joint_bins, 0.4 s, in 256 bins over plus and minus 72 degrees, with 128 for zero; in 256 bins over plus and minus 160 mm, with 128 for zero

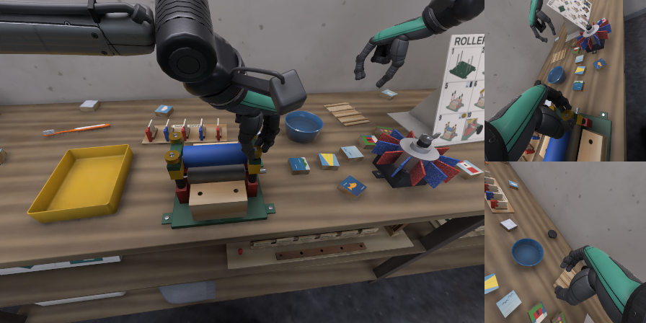R joints 124 63 -103 71 109 -66 -18, 618 -394 191, 1 1 -100, 91 42 1, 38, tips 15 21 124, 24 73 126, 6 73 125, -10 40 66, -21 39 60. L joints 122 29 -96 115 85 -58 43, 428 -72 150, 0 1 -100, -66 75 1, 18, tips 19 -32 124, 24 -64 125, 6 -65 125, -10 -41 62, -21 -40 57. Torso joints 204. Base. Head -7 36. Camera 162 -11 393, 69 -10 -71, -12 -99 2

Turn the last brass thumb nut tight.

128 128 128 128 128 128 128 101 128 128 128 128 128 128 128 128 128 128 128 128 128 128 128 117 130 136 118 150 129 74 0 126 125 126 128 130 127 128 129 128 128 128 128 128 128 127 128 128 128 128 128 128
